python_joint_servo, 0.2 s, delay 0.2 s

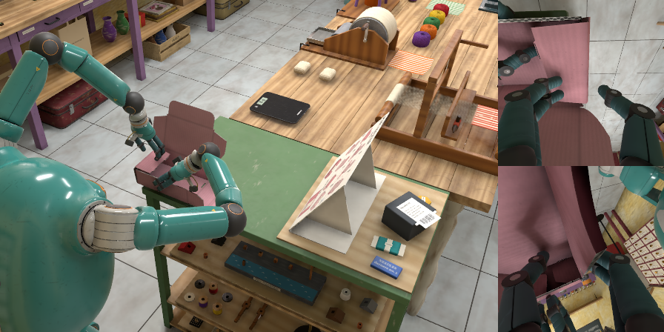R joints 72 43 -54 88 -66 73 48, 435 3 890, -35 66 -66, -92 -14 35, 43, tips 0 -58 148, 12 0 142, -12 4 142. L joints 145 39 -139 103 -60 37 155, 513 109 938, 22 2 -98, -2 100 1, 52, tips 0 35 145, 12 -36 146, -12 -34 146. Torso joints 451. Base. Camera -493 -967 2057, 65 42 -63, 56 -83 2
right.servo_j([1.260, 0.759, -0.941, 1.535, -1.156, 1.277, 0.838])
right.gripper.move(0.043)
right.move_thumb(0.000, -0.058, 0.148)
right.move_index(0.012, 0.000, 0.142)
right.move_middle(-0.012, 0.004, 0.142)
left.servo_j([2.526, 0.681, -2.434, 1.799, -1.043, 0.640, 2.704])
left.gripper.move(0.052)
left.move_thumb(0.000, 0.035, 0.145)
left.move_index(0.012, -0.036, 0.146)
left.move_middle(-0.012, -0.034, 0.146)
torso.move(0.451)
base.move(0.000, 0.000, 0.000)

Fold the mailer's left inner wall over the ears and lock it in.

right.servo_j([1.263, 0.742, -0.963, 1.480, -1.142, 1.317, 0.863])
right.gripper.move(0.041)
right.move_thumb(0.000, -0.059, 0.147)
right.move_middle(-0.012, -0.004, 0.138)
left.servo_j([2.458, 0.657, -2.432, 1.757, -1.038, 0.628, 2.691])
left.gripper.move(0.053)
left.move_index(0.012, -0.035, 0.147)
torso.move(0.450)
